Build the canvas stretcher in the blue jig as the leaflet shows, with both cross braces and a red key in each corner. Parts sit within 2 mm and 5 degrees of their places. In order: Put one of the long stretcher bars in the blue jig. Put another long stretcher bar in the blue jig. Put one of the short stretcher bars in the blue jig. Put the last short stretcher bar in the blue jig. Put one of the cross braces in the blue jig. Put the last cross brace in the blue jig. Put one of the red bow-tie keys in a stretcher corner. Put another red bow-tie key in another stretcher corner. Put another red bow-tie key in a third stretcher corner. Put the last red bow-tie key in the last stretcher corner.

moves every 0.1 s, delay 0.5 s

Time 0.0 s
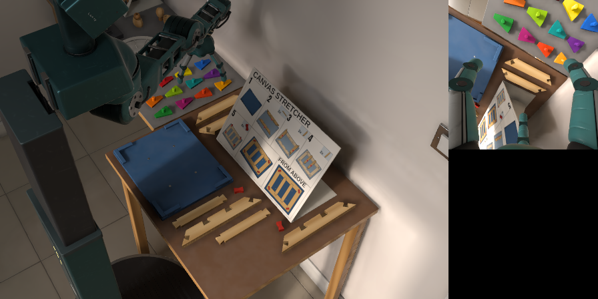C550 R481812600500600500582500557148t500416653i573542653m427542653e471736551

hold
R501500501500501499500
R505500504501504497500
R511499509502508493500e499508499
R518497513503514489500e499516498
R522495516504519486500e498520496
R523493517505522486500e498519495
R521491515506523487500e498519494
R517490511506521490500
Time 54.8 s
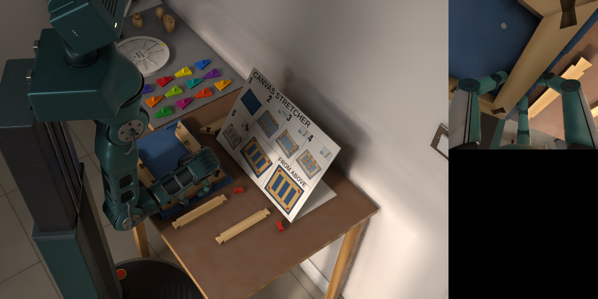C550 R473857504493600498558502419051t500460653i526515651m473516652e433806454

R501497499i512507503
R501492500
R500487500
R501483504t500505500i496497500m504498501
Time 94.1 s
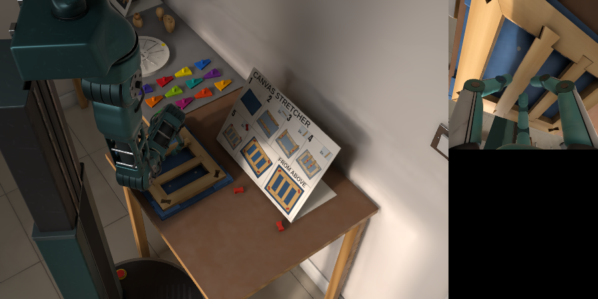C550 R452852542500600500556499417034t500469652i520512651m481511651e444779466

R500502500i500494499m501493499
Ri500494499m501493499
R501501499i499494499m501493498
R501501498i499494499m501493498
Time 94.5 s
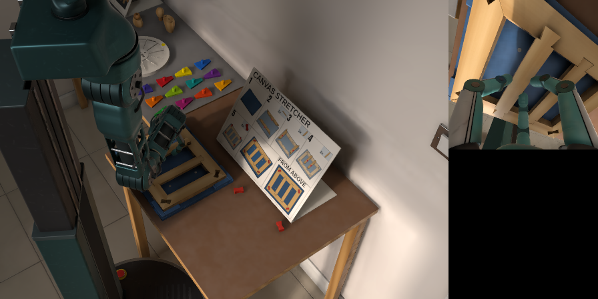C550 R452853542500600501558501418034t500469652i520512651m481511651e444779466

Ri499494499m501493498
R500501500i500494499m501493499
R500502500i500494499m501493499
R499504500i500494499m501493499
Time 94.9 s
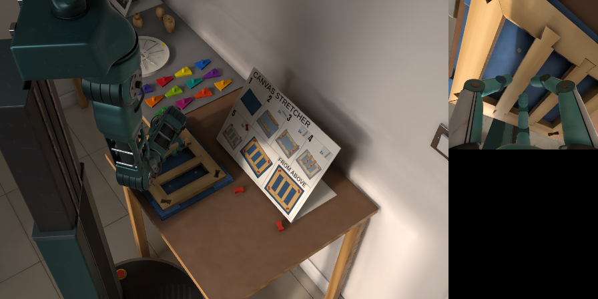C550 R452853542500600501558501418034t500469652i520512651m480511651e444779466

R499504500i500494499m501493498
R500505500i500494499m501493498
Ri500494499m501493498
Ri500494499m501493498
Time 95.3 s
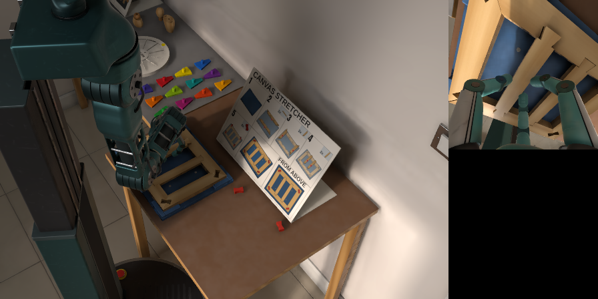C550 R452854542500600501558501418034t500469652i520512651m481511651e444779466

R500500500i500494499m501493498
Ri500494499m501493499
Ri500494499m501494499
Rt500505499i500497500m500497500
